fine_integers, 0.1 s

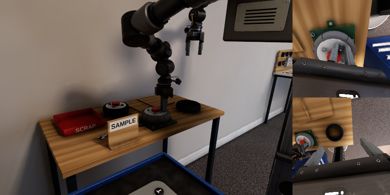R 440 -300 1170, 0 0 -100, -19 -98 0, 110. L 429 22 913, 0 0 -100, -82 57 0, 19. Base. Camera -58 769 1255, 60 -74 -30, -78 -63 1
44020,-29966,117015,-31259,2956,13,11000,42874,2223,91338,14538,-27795,10,1856,0,0,0

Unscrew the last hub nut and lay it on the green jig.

44037,-29991,117009,-31259,2955,16,11000,42778,2294,91385,6928,-30596,-6,2754,6,1,1
